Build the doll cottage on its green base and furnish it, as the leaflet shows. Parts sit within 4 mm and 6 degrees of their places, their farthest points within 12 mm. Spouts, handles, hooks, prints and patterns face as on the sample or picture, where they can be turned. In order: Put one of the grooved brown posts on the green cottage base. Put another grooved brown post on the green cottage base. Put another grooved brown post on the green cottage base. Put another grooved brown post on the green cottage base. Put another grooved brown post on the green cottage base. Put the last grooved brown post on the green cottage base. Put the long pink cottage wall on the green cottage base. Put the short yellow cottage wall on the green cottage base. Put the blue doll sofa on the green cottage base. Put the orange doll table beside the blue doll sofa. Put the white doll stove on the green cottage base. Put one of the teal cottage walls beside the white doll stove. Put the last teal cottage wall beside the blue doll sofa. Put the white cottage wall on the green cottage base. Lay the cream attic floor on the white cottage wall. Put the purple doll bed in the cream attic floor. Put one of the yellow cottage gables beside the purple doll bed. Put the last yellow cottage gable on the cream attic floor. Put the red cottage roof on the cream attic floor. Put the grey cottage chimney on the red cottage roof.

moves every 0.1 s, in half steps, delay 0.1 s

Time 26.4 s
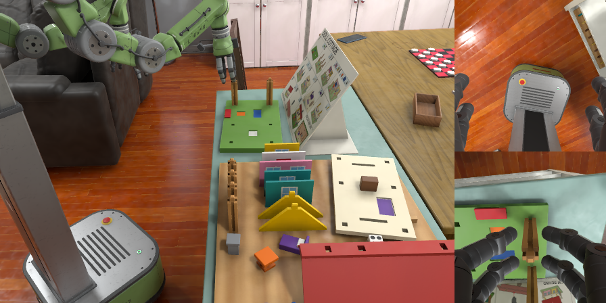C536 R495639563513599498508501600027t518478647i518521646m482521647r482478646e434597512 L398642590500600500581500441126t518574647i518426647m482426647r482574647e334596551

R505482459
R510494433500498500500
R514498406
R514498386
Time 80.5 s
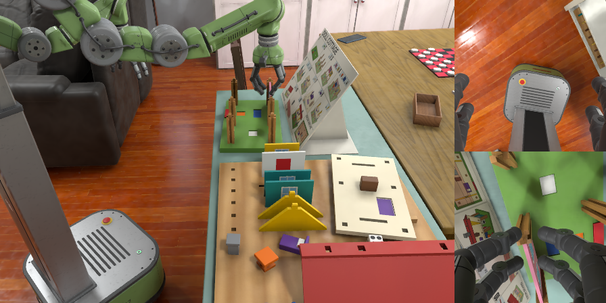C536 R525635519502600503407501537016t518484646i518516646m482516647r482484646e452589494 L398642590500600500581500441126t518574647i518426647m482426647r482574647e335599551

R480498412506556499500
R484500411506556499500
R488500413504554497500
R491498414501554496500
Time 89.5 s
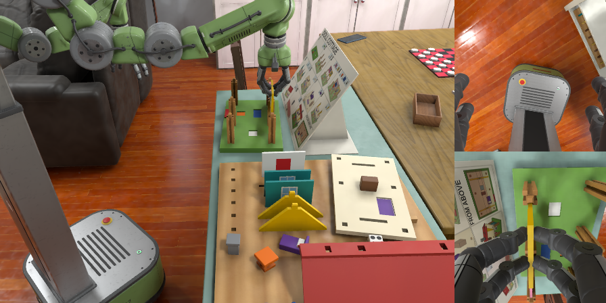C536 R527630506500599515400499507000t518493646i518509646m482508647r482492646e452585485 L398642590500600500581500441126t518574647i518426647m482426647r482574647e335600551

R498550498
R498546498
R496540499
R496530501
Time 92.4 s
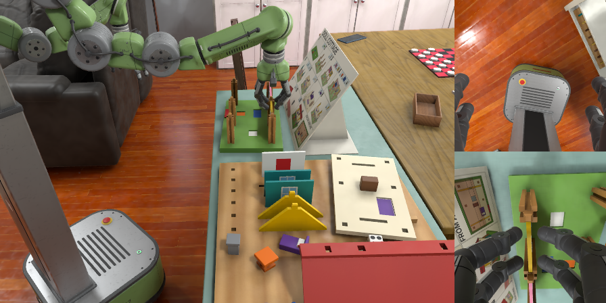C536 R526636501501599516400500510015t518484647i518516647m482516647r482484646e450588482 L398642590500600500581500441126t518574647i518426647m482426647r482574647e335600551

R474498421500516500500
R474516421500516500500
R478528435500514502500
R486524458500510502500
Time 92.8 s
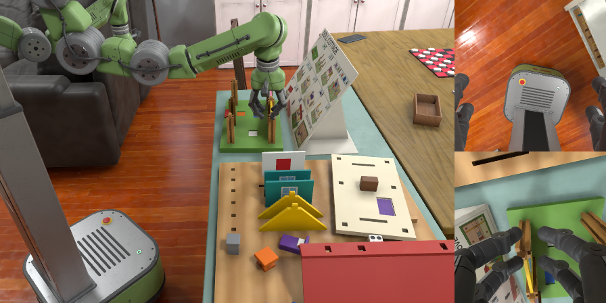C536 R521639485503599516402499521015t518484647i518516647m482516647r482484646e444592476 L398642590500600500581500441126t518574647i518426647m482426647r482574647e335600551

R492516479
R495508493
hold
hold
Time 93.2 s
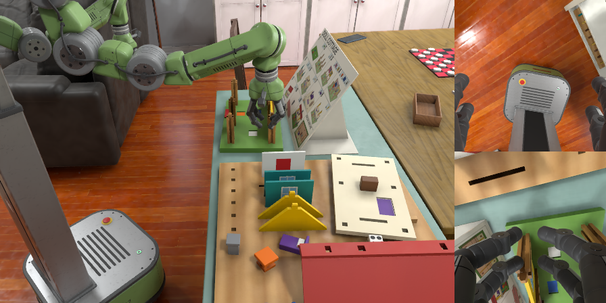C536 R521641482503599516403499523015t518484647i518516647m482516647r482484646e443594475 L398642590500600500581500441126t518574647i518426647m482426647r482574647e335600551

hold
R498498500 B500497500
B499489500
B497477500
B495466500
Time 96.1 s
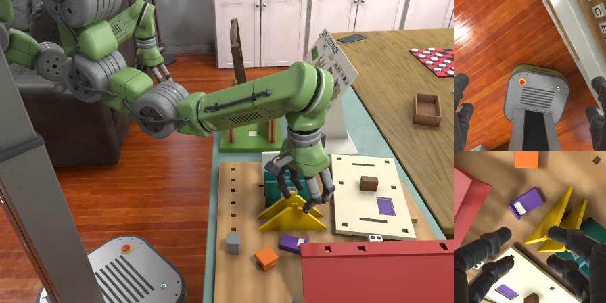C536 R528635386506600505450499586038t518473647i518527647m482527647r482473647e459595417 L429642549500600500581500441126t518574647i518426647m482426647r482574647e365600511

R446500380495552507500
R449510387495550507500
R457522398497544505500
R467542421497532505500
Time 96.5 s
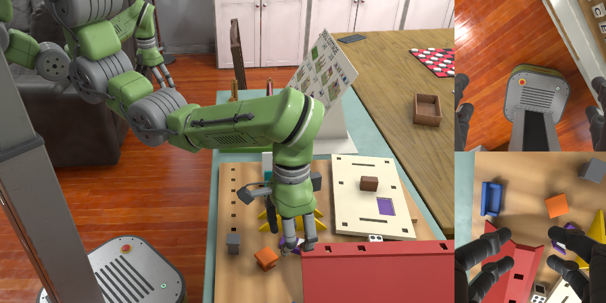C536 R517637361502600501485499599038t518473647i518527647m482527647r482473647e459595407 L429642549500600500581500441126t518574647i518426647m482426647r482574647e365600511

R476558447496522503500
R487560474498512500500
R494552491
R498536498
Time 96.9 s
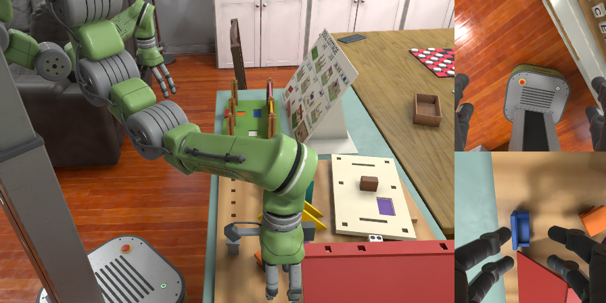C536 R513649350500600501500499600038t518473647i518527647m482527647r482473647e459599404 L429642549500600500581500441126t518574647i518426647m482426647r482574647e365600511

R498516500
R498504502
hold
hold
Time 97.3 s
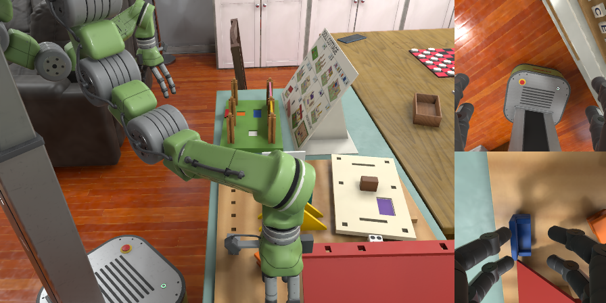C536 R513653350500600500500500600038t518473647i518527647m482527647r482473647e458600404 L429642549500600500581500441126t518574647i518426647m482426647r482574647e365600511

R500498490500502500500
R502498477
R501500473
R502502477
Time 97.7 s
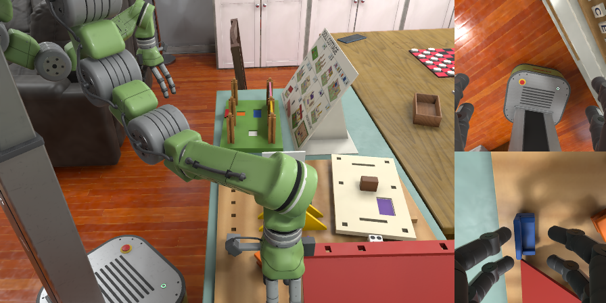C536 R514653347500600500501500600038t518473647i518527647m482527647r482473647e460599401 L429642549500600500581500441126t518574647i518426647m482426647r482574647e365600511

R500500488
R497498496
hold
hold
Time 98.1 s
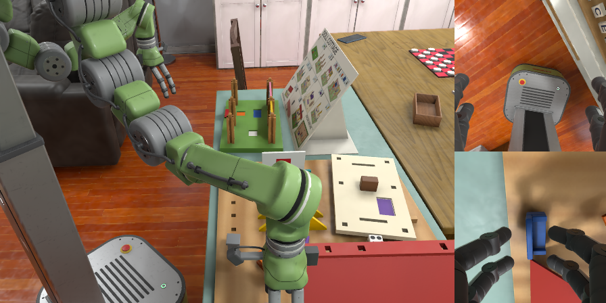C536 R514653345500600500501500600038t518473647i518527647m482527647r482473647e461598400 L429642549500600500581500441126t518574647i518426647m482426647r482574647e365600511

R500506500t500503500i500497500m500496500r500503500
R500514500t500505500i500495500m500494500r500505500
R500520500t500505500i500495500
R500522502t500505500i500495500m500494499r500505500
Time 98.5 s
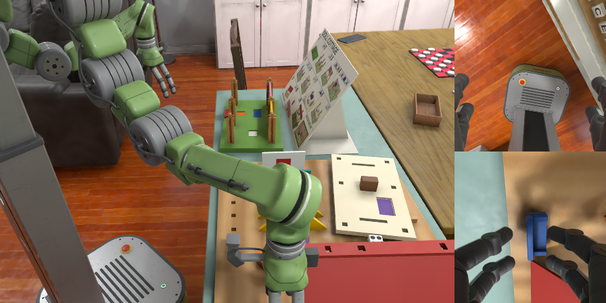C536 R514656345500600500501500600032t518476647i518524647m482523647r482476647e461599400 L429642549500600500581500441126t518574647i518426647m482426647r482574647e365600511

R498518502t500505500i500495500m500494499r500505500
R496512501t500505500i500495500m500494500r500505500
Rt500505500i500495500m500495500r500505500
Rt500505500i500495500m500495500r500505500
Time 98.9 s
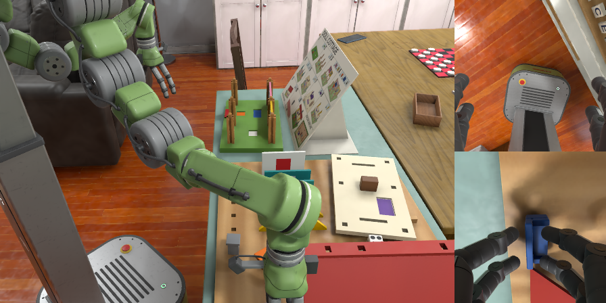C536 R514659345500600500501500600020t518482647i518518647m482517647r482481647e461600400 L429642549500600500581500441126t518574647i518426647m482426647r482574647e365600511

Rt500505500i500495500m500495500r500505500
Rt500505500i500495500m500495500r500505500
Rt500505500i500495500m500495500r500505500
Rt500505500i500495500m500495500r500505500
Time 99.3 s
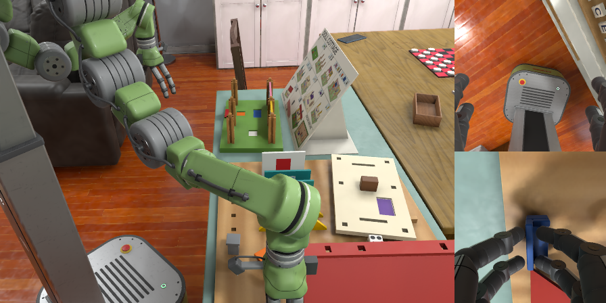C536 R514659345500600500501500600008t518488647i518513647m482511647r482487647e461600400 L429642549500600500581500441126t518574647i518426647m482426647r482574647e365600511

Rt500505500i500495500m500495500r500505500
Rt500504498i500494497m500494497r500506497
Rt500510495i500484492m500485492r500515493
Rt500515491i500476487m500476486r500523487
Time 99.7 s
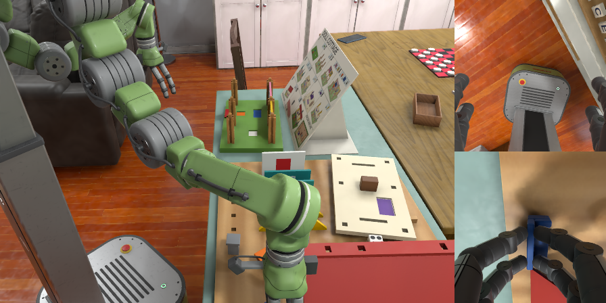C536 R514659345500600500501500600003t518491647i518510647m482509647r482489647e461600400 L429642549500600500581500441126t518574647i518426647m482426647r482574647e365600511

Rt500516491i500476487r500524487
R498492500
R496486501t500515492r500523488
R486486501
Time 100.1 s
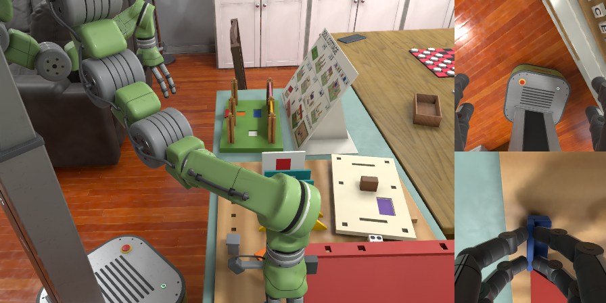C536 R514658345500600500501500600002t518492646i518510646m482508646r482490646e460600400 L429642549500600500581500441126t518574647i518426647m482426647r482574647e365600511

R473492499i500477488
R465496496
R467498496
R477502498
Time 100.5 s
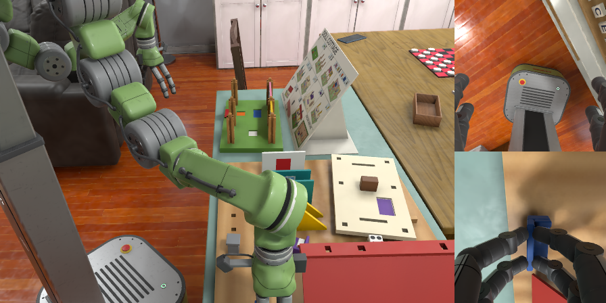C536 R508657344501600500501500600002t519492646i518510646m482508646r482490646e457601402 L429642549500600500581500441126t518574647i518426647m482426647r482574647e365600511

R490504500
R496502501
R498500500
hold
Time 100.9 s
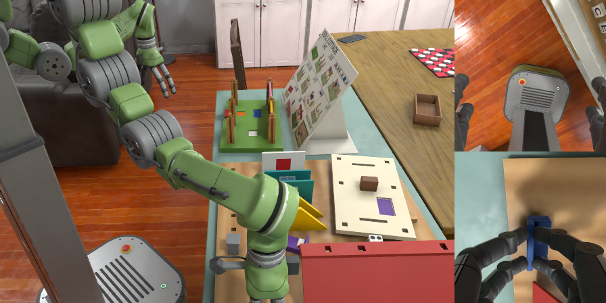C536 R507658344500600500501500600002t519492646i518510646m482508646r482490646e456602402 L429642549500600500581500441126t518574647i518426647m482426647r482574647e365600511

hold
R498502500
R498504500
R498504500
R498504500
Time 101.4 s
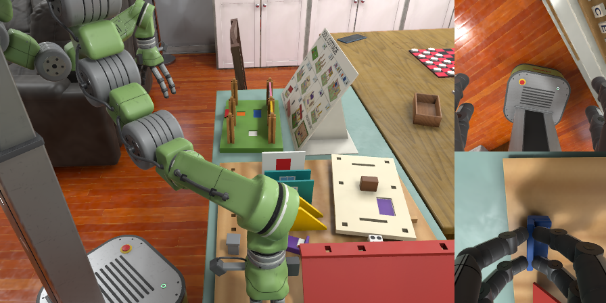C536 R507659344500600500501500600002t519492646i518510646m482508646r482490646e456602402 L429642549500600500581500441126t518574647i518426647m482426647r482574647e365600511

hold
hold
hold
Rt500508497i500488495m500488495r500512495
Rt500499500i500499500m500499500r500501500
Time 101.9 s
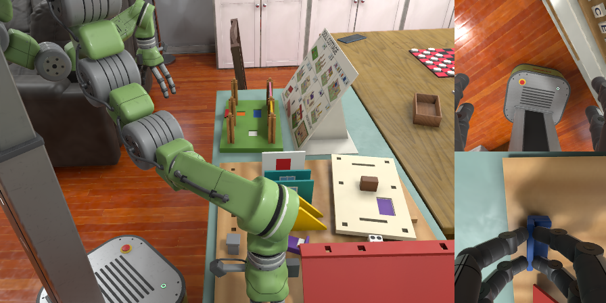C536 R507660344500600500501500600002t519492646i518510646m482508646r482490646e456602402 L429642549500600500581500441126t518574647i518426647m482426647r482574647e365600511

Ri500501500m500501500r500499500
Rt500499500i500502500m500501500r500499500
Rt500499499i500502499m500502499r500498499
Rt500498499i500502499m500502499r500498499
Rt500495500i500505500m500507500r500495500
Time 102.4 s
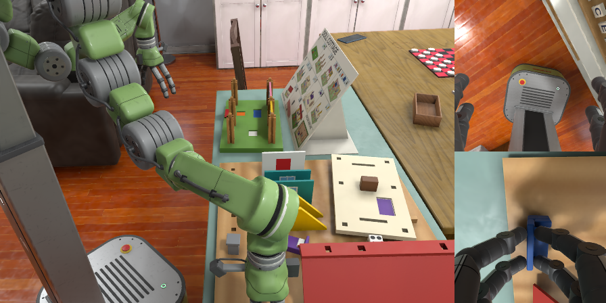C536 R507660344500600500501500600007t518489646i518513646m482511646r482487646e456602402 L429642549500600500581500441126t518574647i518426647m482426647r482574647e365600511

Rt500495501i500504501m500506501
Rr500497501
hold
Rt500499500
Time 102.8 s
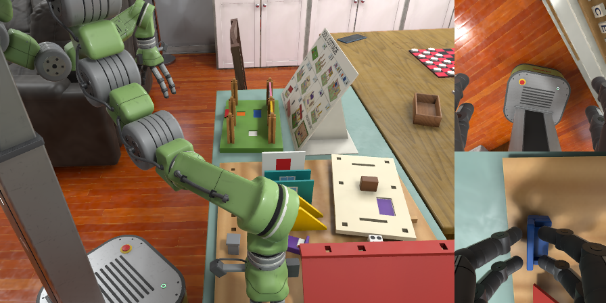C536 R507659344500600500501500600017t518484647i518516647m482517647r482483647e456602402 L429642549500600500581500441126t518574647i518426647m482426647r482574647e365600511

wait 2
R498490500t500495500i500506500m500505500r500495500
R498480500t500489500i500513500m500511500r500490500
R498462502498504500500t500485500i500516500m500515500r500485500
R498446502500510500500t500483500i500518500m500518500r500482500
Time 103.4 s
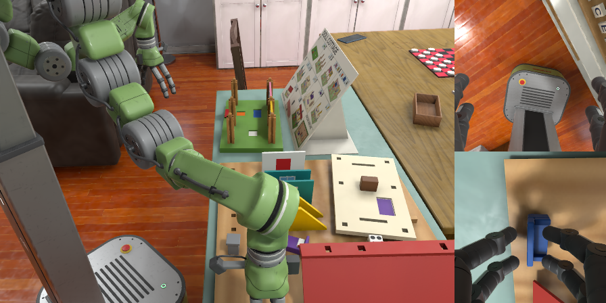C536 R507655344500600499502501600037t518473647i518527647m482526647r482475647e456601402 L429642549500600500581500441126t518574647i518426647m482426647r482574647e365600511

R499444504500520500500t500482500i500518500m500519500r500481500
R499454504500528500500t500482500i500518500m500519500r500481500
R499474506502538500500t500483500i500518500m500518500r500482500
R497490507502544500500
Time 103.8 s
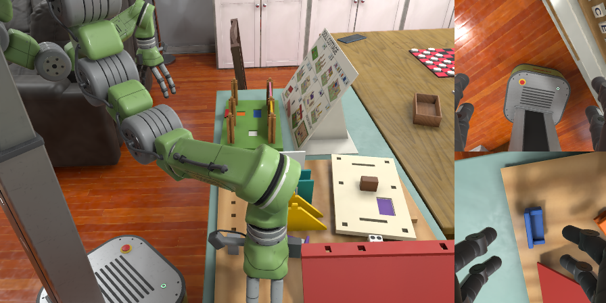C536 R507646345500600499522500597081t518451647i518548647m482548647r482452647e457599402 L429642549500600500581500441126t518574647i518426647m482426647r482574647e365600511

R497496507500546500500m500507499
R499498506500546500500
R499498508502546500500
R497498507500548500500
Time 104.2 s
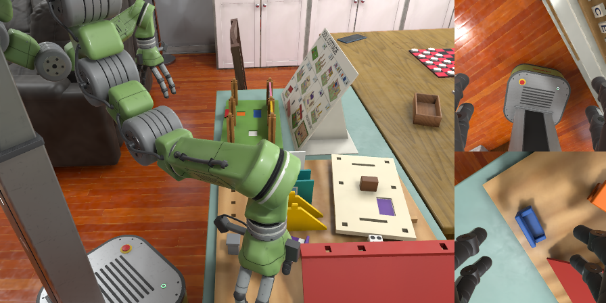C536 R507646346500600500555500584093t519446647i518555647m482554646r482446647e457600403 L429642549500600500581500441126t518574647i518426647m482426647r482574647e365600511

R497500507500548500500
R499498508500546500500
R499498508500546500500
R497498507502546500500
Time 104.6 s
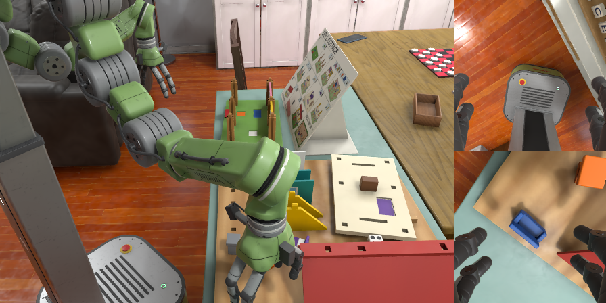C536 R507646348500600499581500558093t518446647i518555647m482555646r482446647e456602403 L429642549500600500581500441126t518574647i518426647m482426647r482574647e365600511

R497498507502546500500
R497500507500548500500
R499500508500548500500
R499500506500544500500
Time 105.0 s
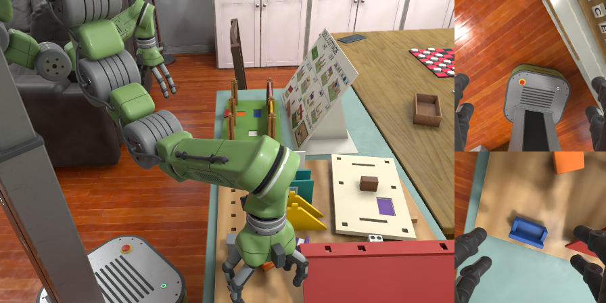C536 R507646349500600500597500526093t519446647i518555647m482555646r482446647e456603404 L429642549500600500581500441126t518574647i518426647m482426647r482574647e365600511

R497502507500538500500
R497510507500532500500
R499524504500522498500
R498534500500514498500
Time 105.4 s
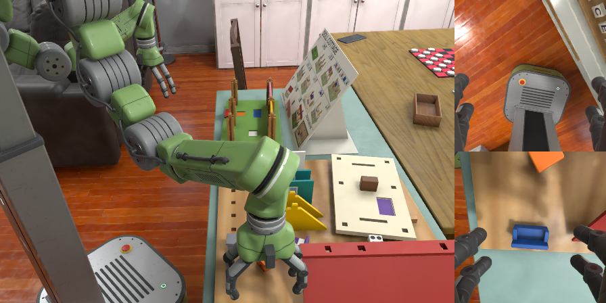C536 R507649351500600500600500502093t519446647i518555647m482555646r482446647e456606405 L429642549500600500581500441126t518574647i518426647m482426647r482574647e365600511

R498530500
R498518500
R498508500
hold
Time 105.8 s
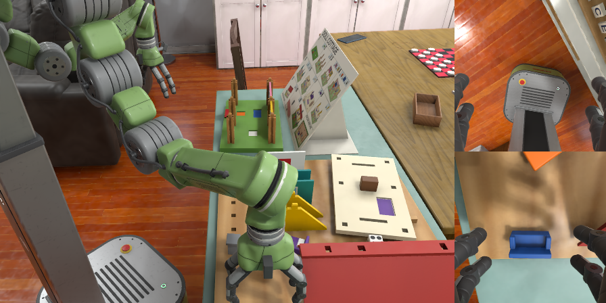C536 R507654350500600500600500499093t519446647i518555647m482555646r482446647e455607405 L429642549500600500581500441126t518574647i518426647m482426647r482574647e365600511

hold
R498506502500504500500t500504500i500498500m500497500r500502500
R498516502500508500500t500510500i500493500m500491500r500507500
R500526502500508500500t500513500i500489500m500487501r500511500
